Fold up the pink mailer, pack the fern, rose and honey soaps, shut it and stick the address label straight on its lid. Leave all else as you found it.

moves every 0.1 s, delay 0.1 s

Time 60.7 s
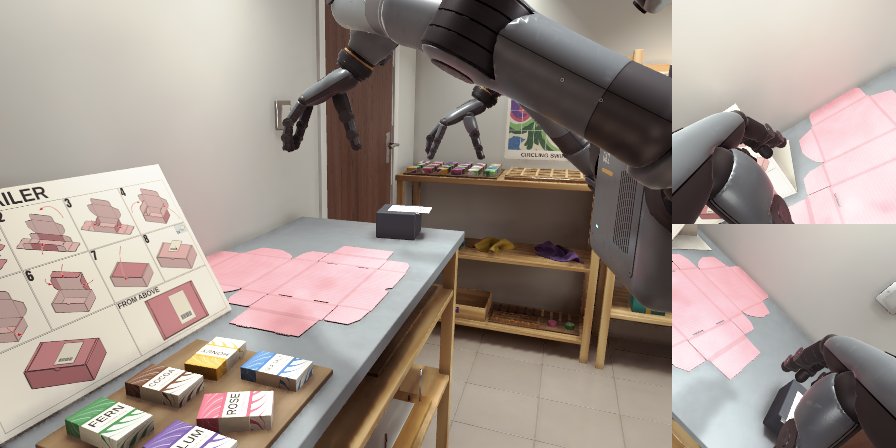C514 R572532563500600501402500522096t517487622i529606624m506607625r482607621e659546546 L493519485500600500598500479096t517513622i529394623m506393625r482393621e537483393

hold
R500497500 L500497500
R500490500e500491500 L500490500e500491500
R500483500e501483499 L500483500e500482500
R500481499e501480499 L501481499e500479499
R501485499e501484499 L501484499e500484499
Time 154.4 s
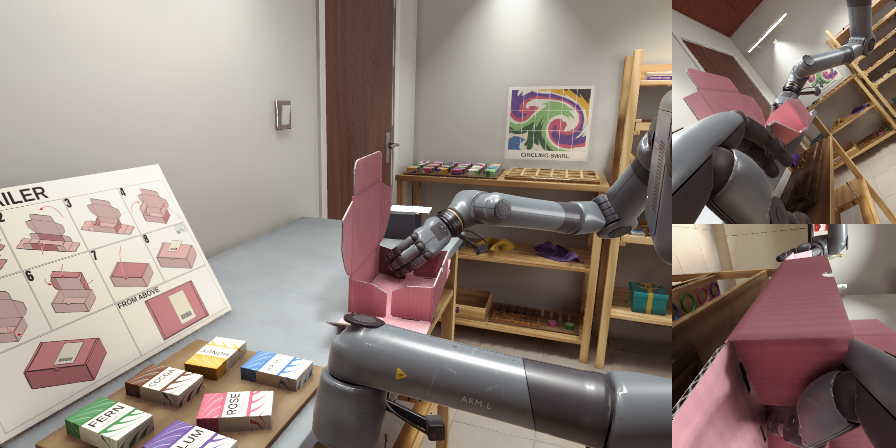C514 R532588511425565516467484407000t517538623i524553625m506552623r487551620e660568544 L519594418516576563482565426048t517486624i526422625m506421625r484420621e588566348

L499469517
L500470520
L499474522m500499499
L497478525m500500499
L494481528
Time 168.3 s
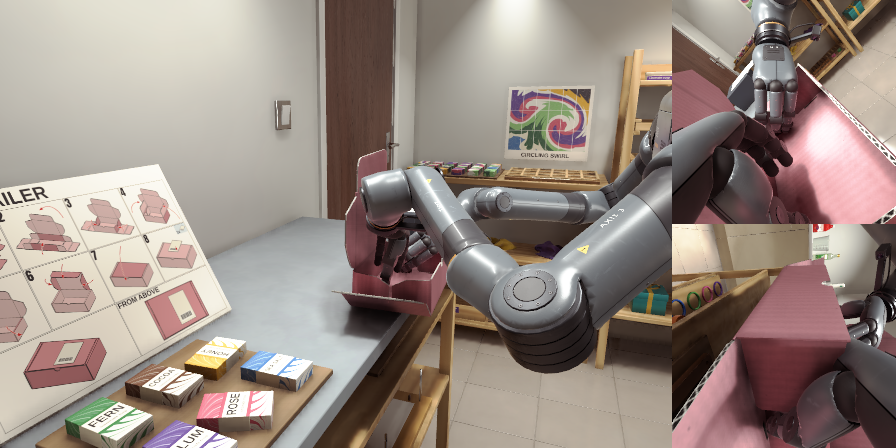C514 R537588520425565515467484407000t517536624i524551625m506552623r487555620e666562550 L524582486488598518470514406048t517486624i526421625m506421625r484421621e554556375

L491500504
L491501504
L493501503
L494501502
L494501502500500500500
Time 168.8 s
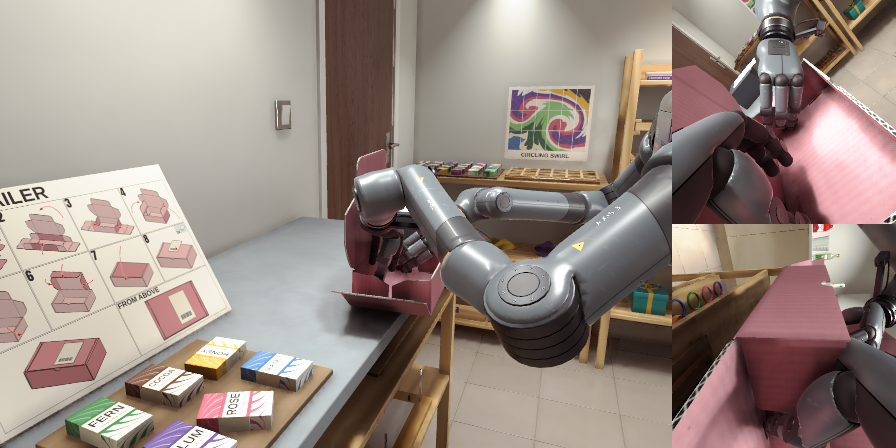C514 R537588520425565515467484407000t517536624i524552625m506552623r487555620e666562550 L521582487488598518470514406048t517486624i526421625m506421625r484421621e553555378

L495501502
L497501501
L502501499
L507501497
L506501498r500501500
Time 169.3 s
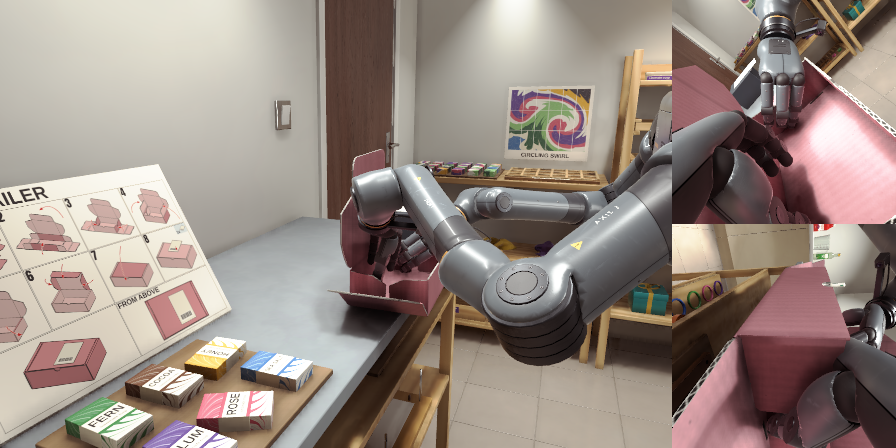C514 R536588520425565515467484407000t517536624i524551625m506552623r487555620e666562549 L521582487488598518469514406048t517486624i526421625m506421625r484420621e553556377

hold
hold
hold
Rt502507498m500498499r500501500 L502499511500501500500
Rt501507499i500496499m500499500 L504497521500502500500
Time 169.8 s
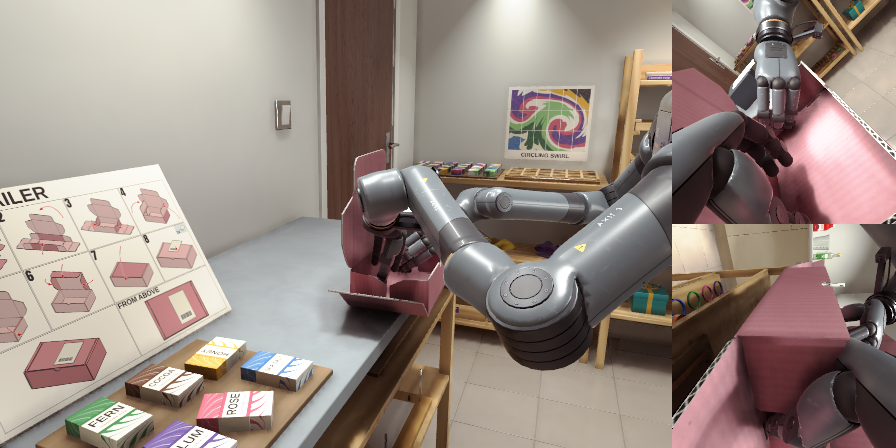C514 R536588520425565516467484407000t517535624i524551624m506552623r487556620e666562550 L524581490488598519469514406048t517486624i526421625m506421625r485421621e553556378

Rt501506499 L502497521r500499500
Ri500497499r500501501 L499498516
Rm500500499 L496499509
L494500505
Rt501505499i500497499
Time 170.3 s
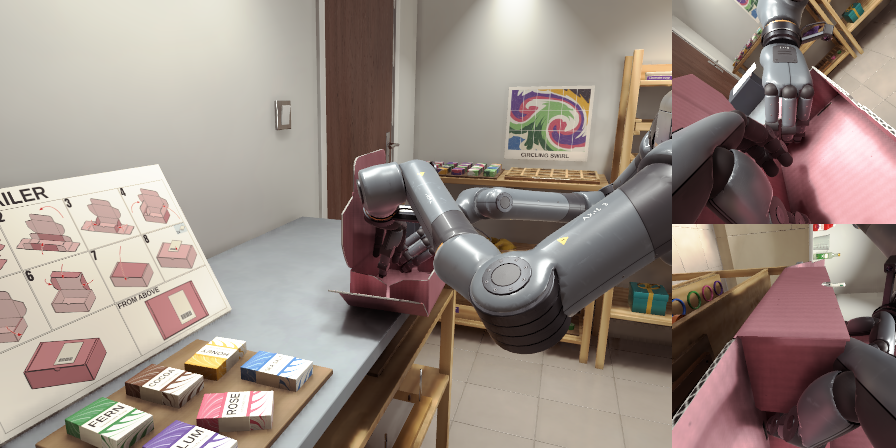C514 R536588520425565516467484407000t516535624i524552625m506552623r487557621e666562549 L523580495488598518468514406048t517486624i526421625m506421625r485421621e551555385

Rm500499500r500499500
L497501501500500500500
hold
hold
Rr500499500
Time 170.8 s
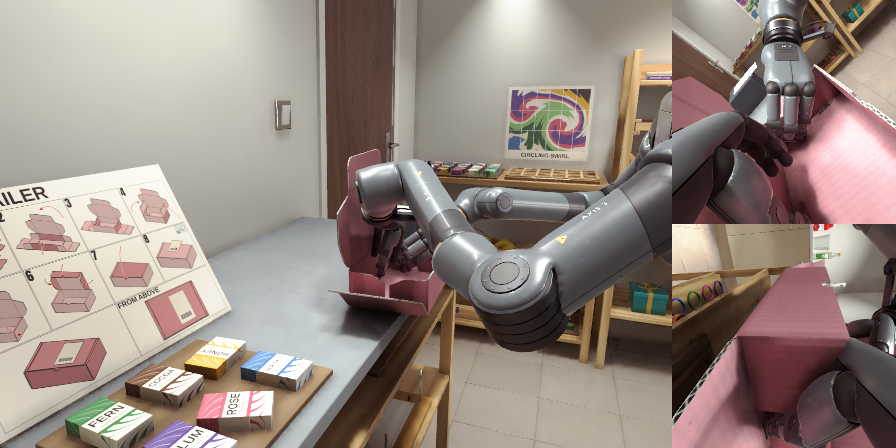C514 R536588520425565516467484407000t516535624i524552625m506552623r487556621e666562549 L523580496488598519468514406048t517486624i526421625m506421625r485421621e551555385

hold
L497501502
Rt502505499 L495501502
Lr500498500
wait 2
Rt504510497i499494497m500498499r500499499 L503485486500499495500
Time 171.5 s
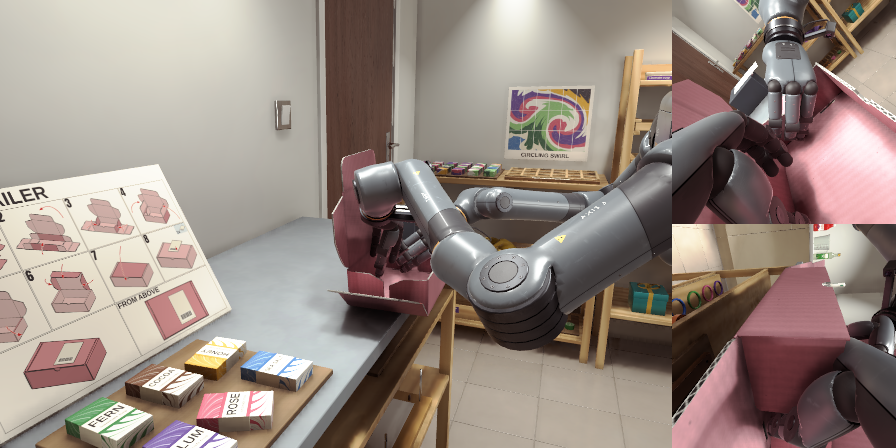C514 R536588520425565516467484407001t516535624i524551625m506552623r487555621e666562549 L522580496488598519468514406048t517486624i526421625m506421625r485421621e550555386

Rt504517494i499489495m500494497r500498499 L507471471500498491500
Rt505523491i499484493m500492496r500497499 L506469462501497488500
L502474457502497487500r500501500
L498483452503499491500
Ri499486494 L496491448505500495500
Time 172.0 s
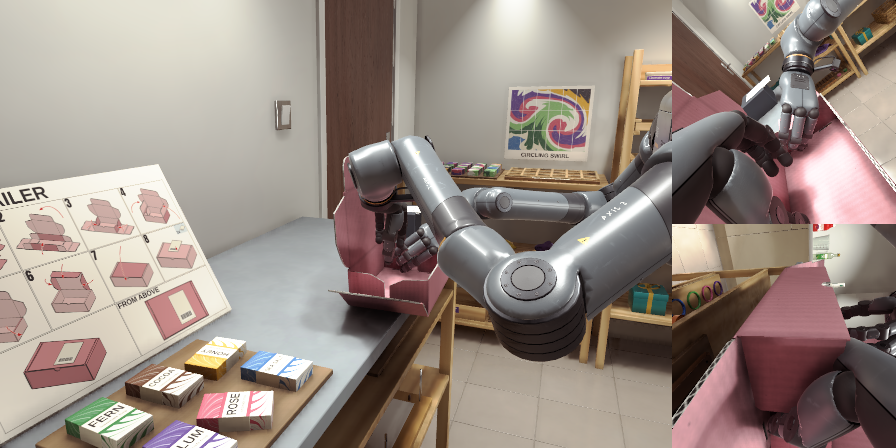C514 R536588520425565515467484407000t516536624i524551625m506551623r487553620e666562550 L525567478504598521474521406048t517486624i526421625m506421625r484420621e554552369

Ri499486493r500499500 L496495446506500497500
L496497446507500497500
L494502447509501497500
L493507446510501497500
Ri499485493m500492495r500498499 L493510446510500497500
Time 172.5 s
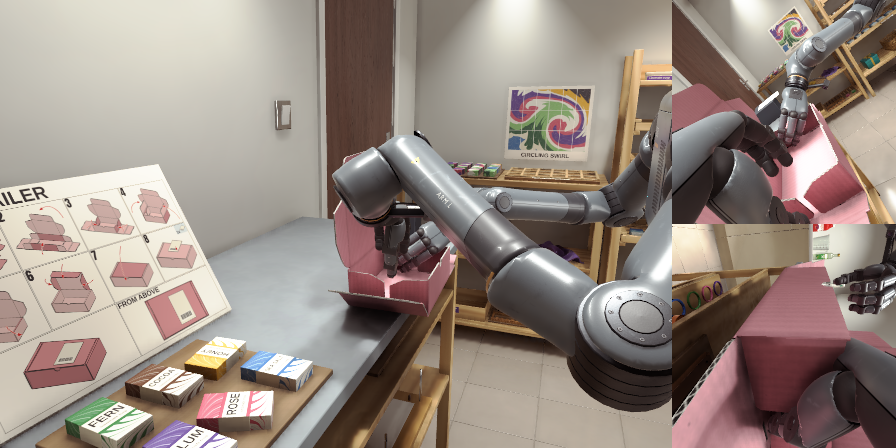C514 R536588520425565515467484407000t516536624i524551624m506551623r487552620e666562550 L522565446509592537476539411048t517486624i526421625m506421625r485421621e570554349

L494512447510500496500
L496519450511500496500
L498528454512500496500
L499537466511501497500
L500544480509501497500
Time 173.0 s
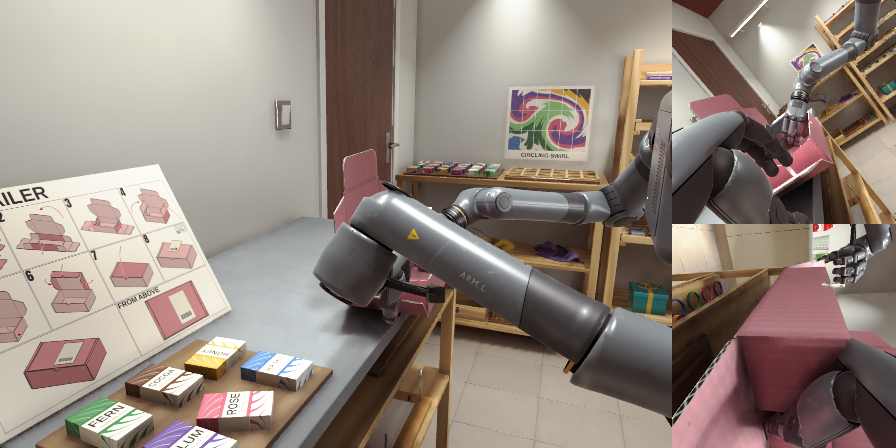C514 R536588520425565515467484407000t516536624i524551624m506551623r487552620e666562550 L520575422514582555479557420048t517486624i526421625m506421625r485421621e586562345

L503547499506500498500
L506542515503500499500
L506519525
Rt506522492r500499500 L504494528500500500500e497501503
L501478526
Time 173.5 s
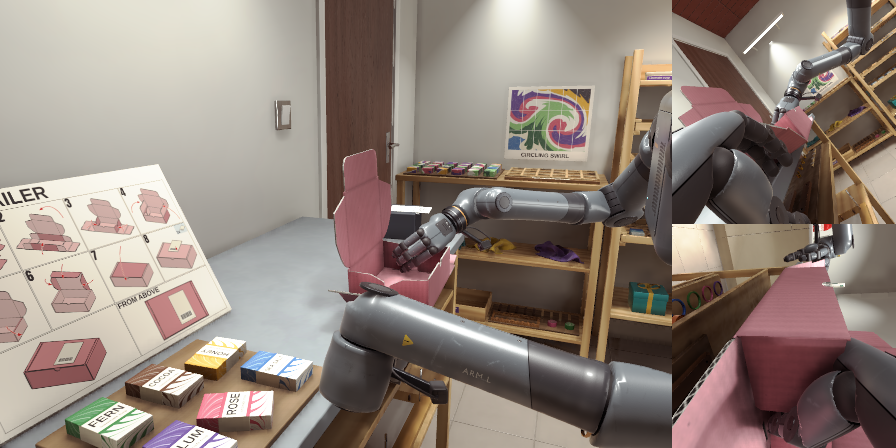C514 R536588520425565515467484407000t516536624i524551624m506551623r487552620e666562550 L523591429517577562480564426048t517486624i526421625m506421625r485421621e588568350

Ri499484492 L498472523
L495472524
L494474526
L493477529
L493480532
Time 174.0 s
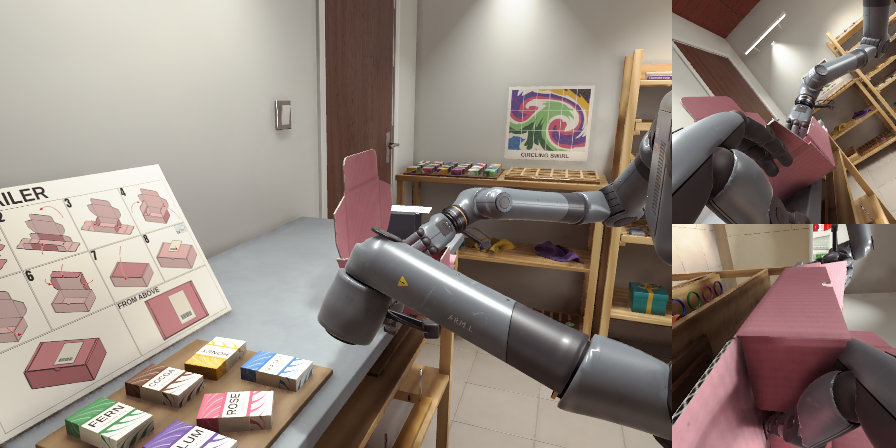C514 R536588520425565515467484407000t517536624i524551624m506551622r487552620e666562549 L522577441517577562480564426048t517486624i526421625m506421625r485421621e581567353

L495485534
L497489535
Rm500491495 L501494536
L505499536
L509506535
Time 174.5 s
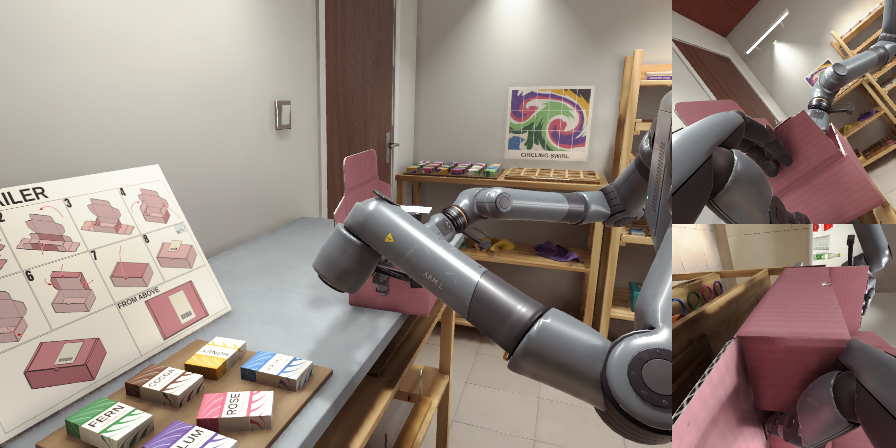C514 R536588520425565515467484407000t517536624i524551624m506551622r487552620e666562549 L521571460517577562480564426047t517486624i526422624m506422624r485421621e573568362

L510512532499500500500e497504510
L506512521493500502500i500496501
L502510509486499504500i500496501
L500508504483499505500
L500507504482500504500t500497500i500503500m500503501r500503500
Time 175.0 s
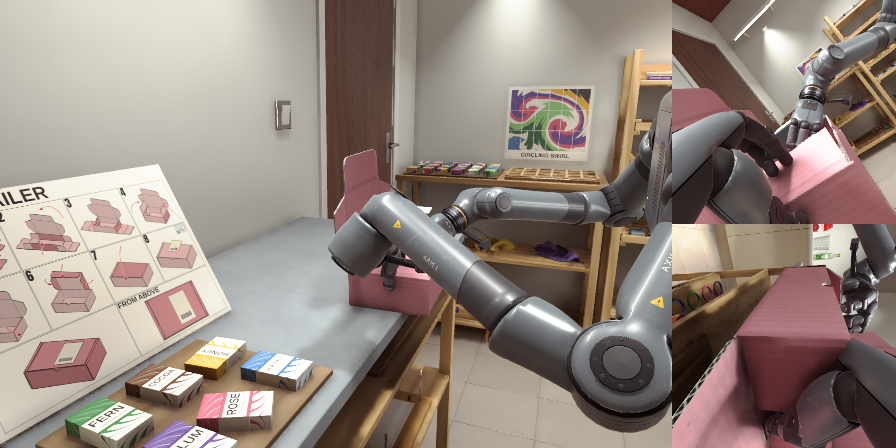C514 R536588520425565515467484407000t517536624i524551624m506551623r487552620e666562549 L524576470513585551478552418048t517486624i527420625m506421624r485421621e567564364

L500508505482500504500i500502499m500501500
L500509504483500504500t501493499i500504499m500501500r500505500
L499508503485500504500
Rt507521492i499484492m500491494 L499506502486500504500
L499505502487500503500
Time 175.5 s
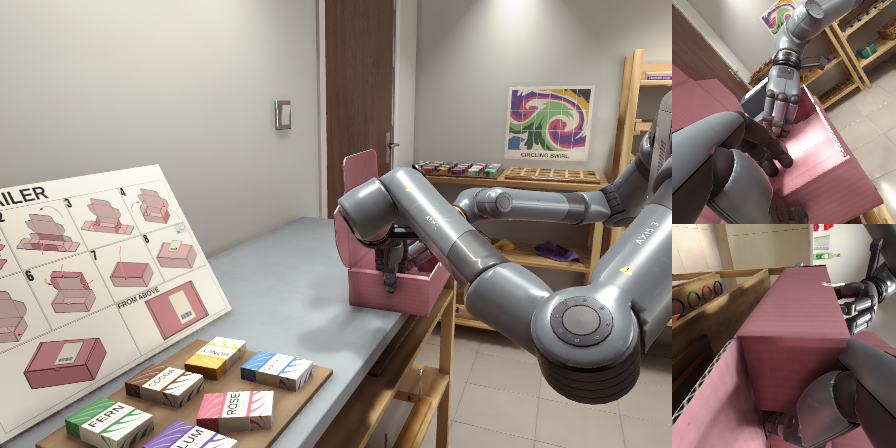C514 R536588520425565516467484407000t517536624i524551624m506551623r487552620e666562549 L524579471506597522475523406040t517480623i526424624m506422624r485425621e559557366

L499506501488500502500
L499506501489500502500t500497500i500503500m500503500
L499506501489500502500t500497500
L499506501491500502500m500503500
L499505501493500502500
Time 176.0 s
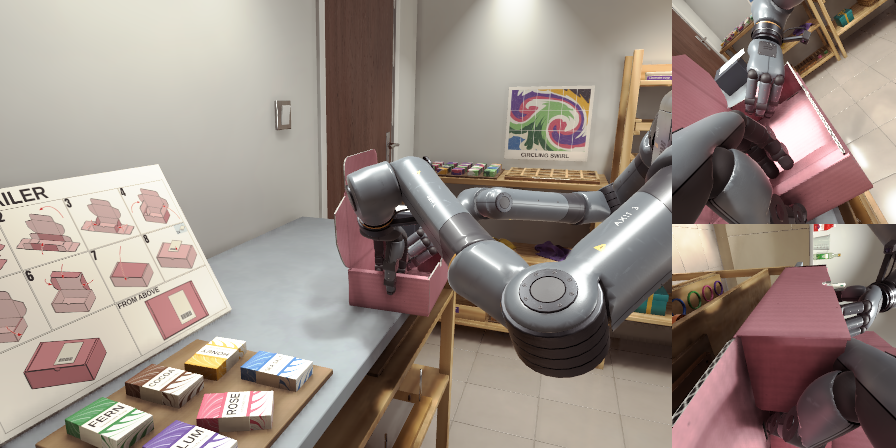C514 R536588520425565515467484407000t517536624i524551624m506551622r487552620e666562549 L524582471500600500474500403034t517476623i526427624m506424624r485426621e554553371

L496506502494502504500t500497500i500502500m500503500
L493508504495504507500
L489510505496505511500i500502500m500503500r500501500
L487511506497506513500t500497500i500503500
L487511506497506513500m500502500
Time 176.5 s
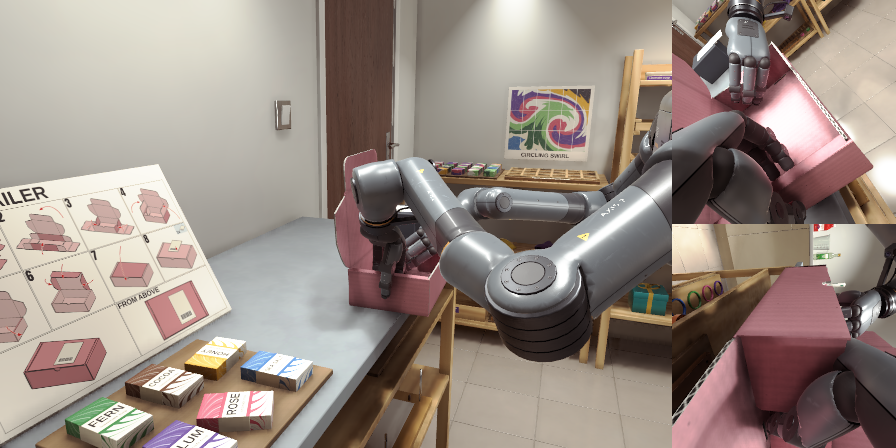C514 R536588520425565516467484407000t517536624i524551624m506551622r487552620e666562549 L520586472483598492468487406030t518474623i526428624m506427624r485427621e551551374

L488510506497506513500t500496499i500504500m500502500r500501500
L492506504498504508500t500495499i500504500m500503500
Rt506521492i499484492m500490493 Lt499496499
Lt499498500i500502500m500501500
Lt499500500i500501500
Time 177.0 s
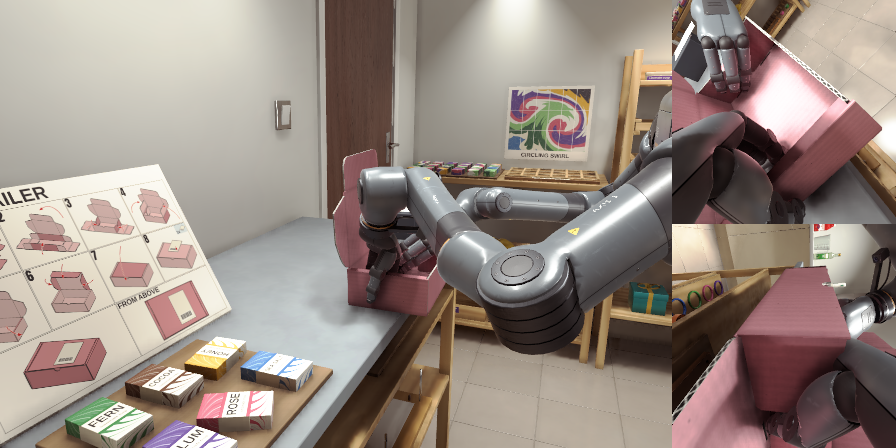C514 R536588520425565516467484407000t517536624i524550624m506550622r487551620e665563549 L516588473471595491465480409025t518473623i526431625m506431624r485428621e550551376

Lt499499500
L498501501t500493499i500504499m500501500r500501500
L498501500500501500500t501487497i500507498m500503499r500502500
L498501499t501487497i499508498
L498501499t501488496i499508498m500504499r500502500
L499501499t500489497r500502500
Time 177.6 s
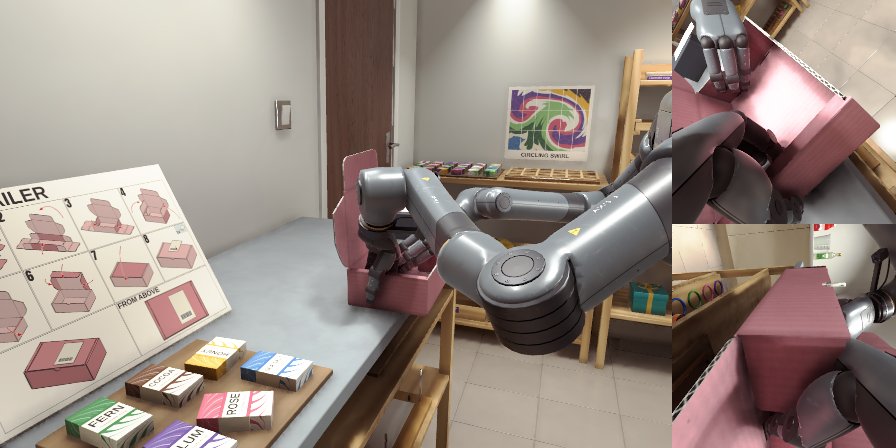C514 R536588520425565516467484407000t517535624i524550624m506550622r487551620e666562549 L515588472471595491464481409017t518468622i525435623m506434623r485430621e551551375

L499501499
L499500500i500505499m500501500r500502500
L499500500m500501500
L499500500i500505499m500502500r500502500
L498500500t501493498i500505499
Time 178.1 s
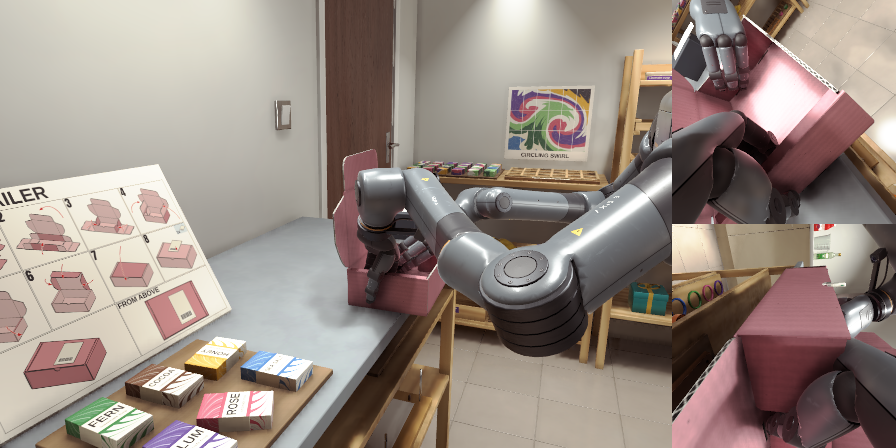C514 R536588520425565516467484407000t517535624i524550624m506550622r487551620e666562549 L515588471471595491464481409010t517464621i525438623m506436623r486432621e551551374

Lm500502500r500502500
L499501500501500501500i500505499
L500500500505500505500t500494499r500502500
L500500500509501510500i500505499m500501500
L500500500511502512500t500493498i500505499m500502500r500502500
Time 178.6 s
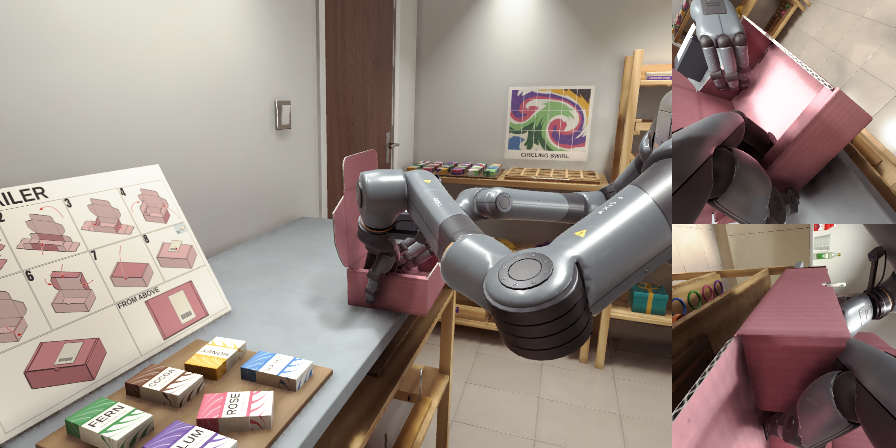C514 R536588520425565516467484407000t517535624i524550624m506550622r487551620e666563549 L515588471464593499465485408007t517462621i525439623m506438623r486435621e554552370

Rt505521492r500499500 L499500500512502512500i500506499
L499500500512501512500t501493498m500503500r500502500
L499500500511501512500i500506498
L499500500511501513500t501492498i500507498m500503499r500502500
L499501500510501513500m500504499
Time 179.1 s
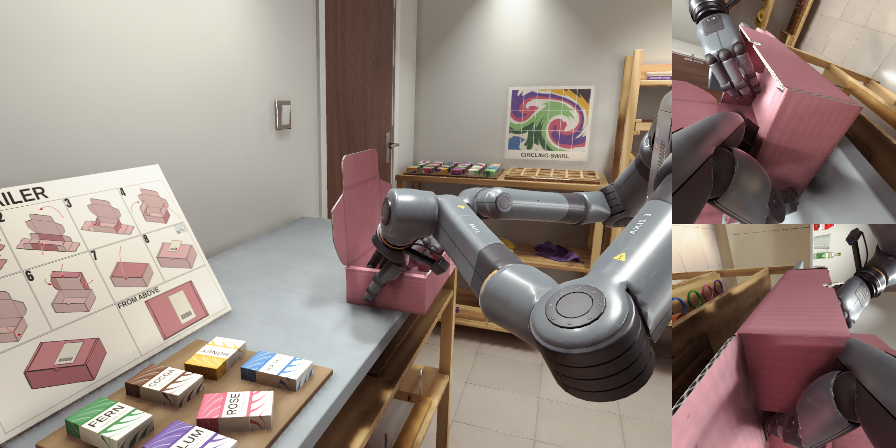C514 R536588520425565516466484407000t517535624i524550624m506550622r487551620e666563549 L514587471445582518464496407005t517462622i525440624m506439624r486437621e563557359

Ri499485493r500499499 L499502500508501513500t501491497
L498504501506501513500r500502499
L498505501503500508500m500505498
L499505501
L499504501500500502500
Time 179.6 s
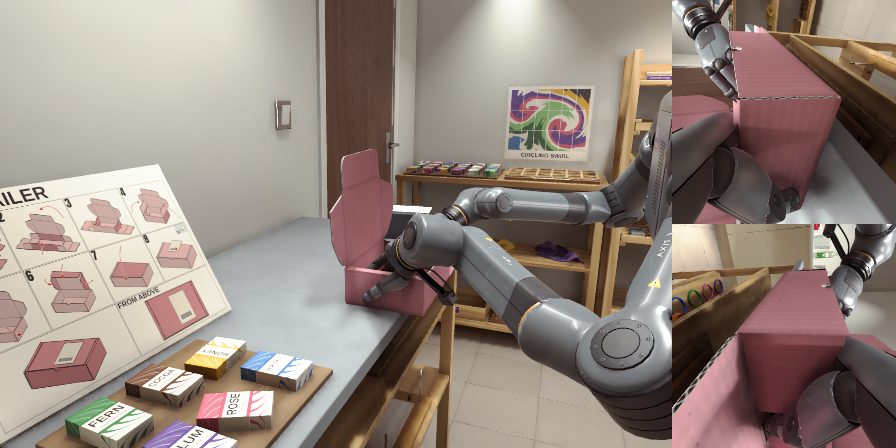C514 R536588520425565516466484407000t517535624i524550624m506550622r487550620e666563549 L514588472432568527464500407005t518462622i525441624m506440624r486439620e570562356

R500509500499499499500t505522493i499484492
L498504500t500490497r500500501
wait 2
R500507500t504517494i499488494m500493495r500500501 L498505500t500488496i500508498m500505498r500503499
R500506500t501506498i500496498m500497498r500500501 L498507500t500487495m500506497
R500505500t500499500i500501500m500501500r500501500 Lt500486495i499509497
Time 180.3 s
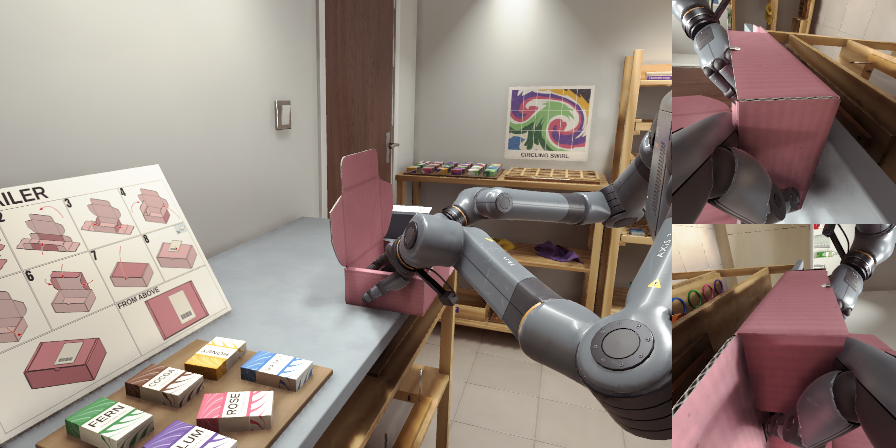C514 R536588520426565516466484407000t517534624i524550624m506550622r487551620e665563549 L514588472432568527463500407004t517462622i525441624m506440624r486440621e570562356

R500501501500499499500t500499500i500501500m500501500 Lm500506497
R501486505502500494500t501499500i500502500m500502500r500502499
R502470508504502489500t501498500i500502500m500502500r500503500
R503464506503501485500t500495499i501507500m500506500r499508500
R504469503500500483500t500491500i501513501m500513502r499511501
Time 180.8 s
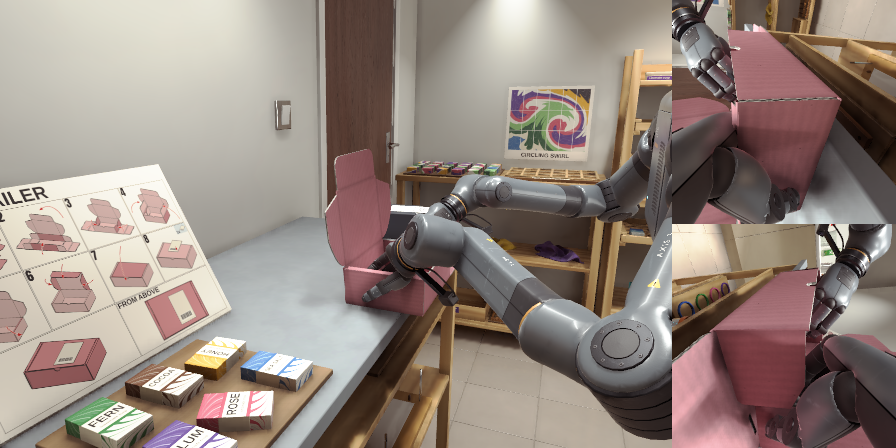C514 R538580522434573520463492407005t517532624i524553624m506553622r487553620e661556554 L514588472432568527463500407004t517462622i525442624m506441624r486440621e570562356

R507475505497499483500t500488499i501514500m500518502r499515501
R510481509494499485500t500486500i502517501m500520502r498517501
R515491516489500488500i501515500m500514501e504492505
R519500522485501491500r499510500
R521505525483502493500t500498500m500503500
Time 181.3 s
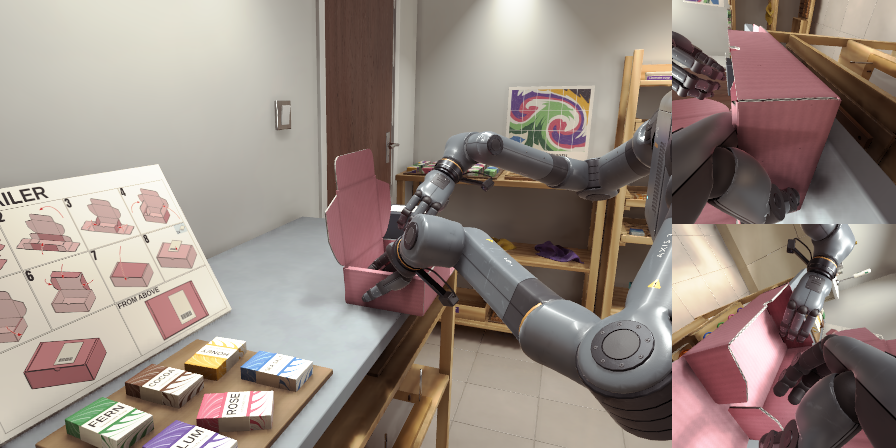C514 R547570528457590506462488408046t517515624i526577625m506578624r485576621e659549559 L514588472432568527463500407004t517462622i525442624m506441624r486440621e570562356

R521505525483502493500i500502500
R521505524483501493500
R521506524484501493500
R525512526485500494500
R529519527485498496500 Lm500507497r500501500
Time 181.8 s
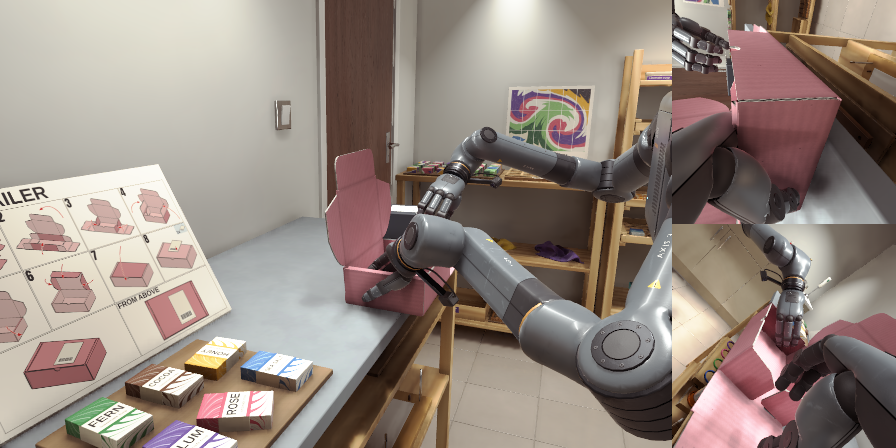C514 R559572539467592480458467415048t517514624i526579625m506579624r485579621e669550557 L514588472432568527463500407004t517462622i525442624m506441624r486440621e570562356

R532524528486497497500
R534527529487497497500
R534528529486496498500
R531526527487496498500
R519517517493497498500
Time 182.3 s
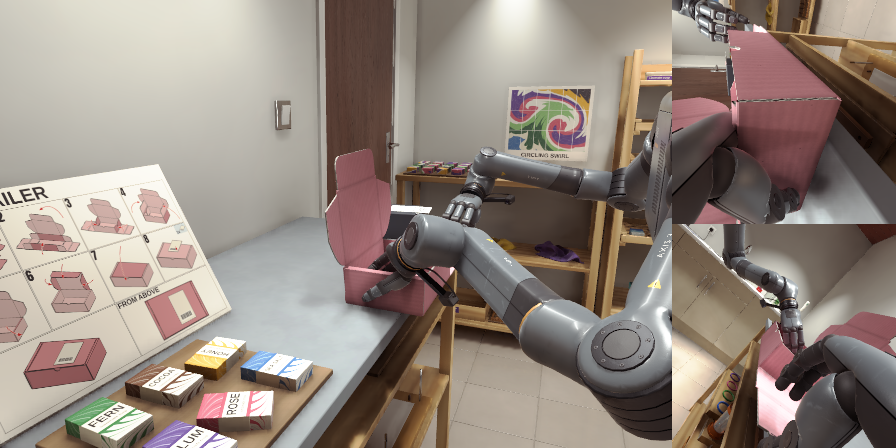C514 R580586556472583452462445426048t517514624i526579625m506579624r485579621e674555554 L514588472431568527463500407004t517462622i525442624m506441624r486440621e570562356

R506507505498499499500
R499501499500500499500
hold
R498505500500500500500 Lt501484494m500508496
R497525501496502502500 Lt501482493i500509497r500502499
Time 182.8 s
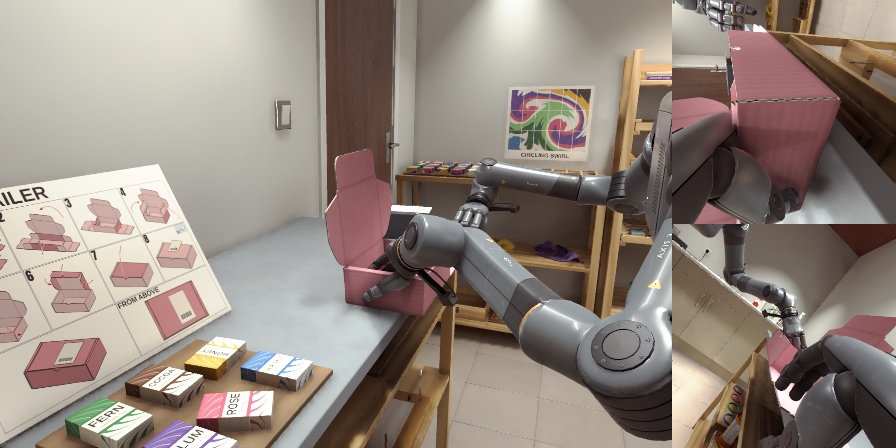C514 R582588557473582450462443427048t517514624i526579625m506579624r485579621e674556553 L514588472431568527463500407004t517462622i525442624m506441624r486440621e570562356

R495543499492504504500e488517489
R492540489493503503500e490516489 L498507500t502482493
R489523480
R490498481
R492478483
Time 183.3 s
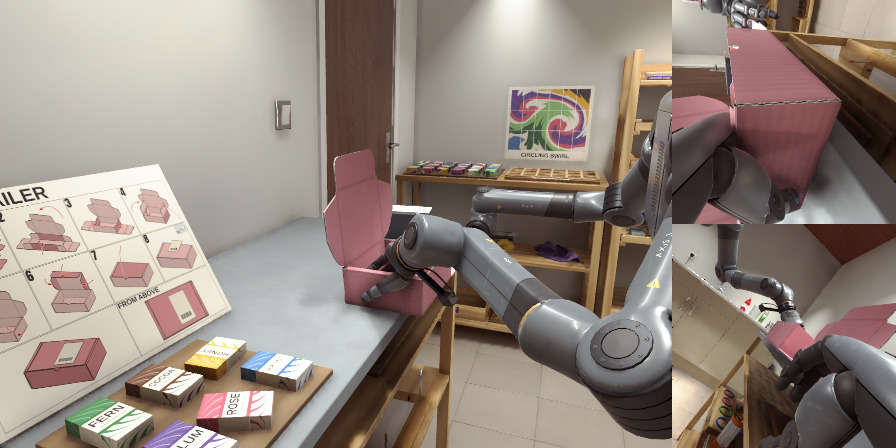C514 R578603552467576444462435434046t517514624i526579625m506575624r485579621e671563549 L513588472431567526464499407004t516463623i524443624m506442623r486440620e570562356

R490468486m500506501
R487466488m500506501 L503505502t504479492i500505498r500501500
R483467490 Li500506498
R479469491 Lt504478492
R476471490e486492508 Lt504479492r500502500
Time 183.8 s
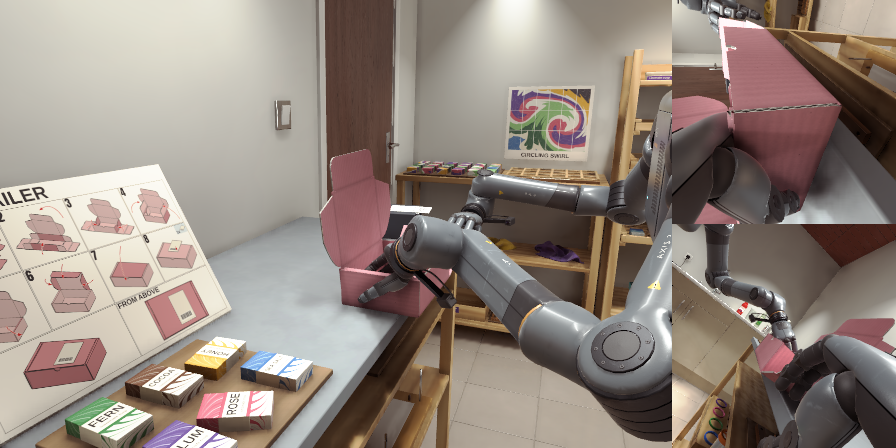C514 R572586545467576444462435434049t517514624i526579625m506581625r485579621e670560551 L513588472431567527464499407004t516463623i524442624m506443623r486442620e571562356

R474474488500500500500e484493507 Lt503480492i500508497
R473477485 Li500509496
R472481483 Li500510496r500502500
R472484479m500500499
R473488476
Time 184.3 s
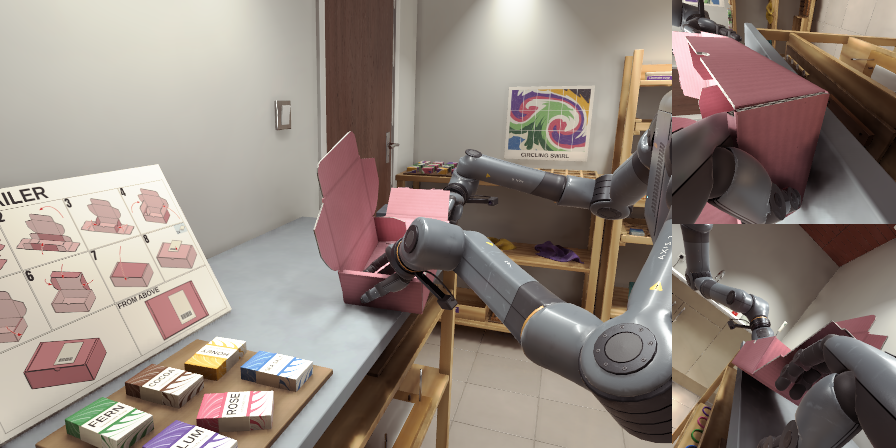C514 R557573538468576444462435434049t517514624i526579625m506581625r485579621e660558553 L513588472430566528463500407004t518463623i525440624m506444622r487444620e571562356

R476493472m500499500
R479499470 Lt501481492m500504498r500502500
R482507468e490505495
R486513470501500500500e492504496
R490514476507500496500i501512502e494499500 Lt502478491i499510496m500501500r500502499
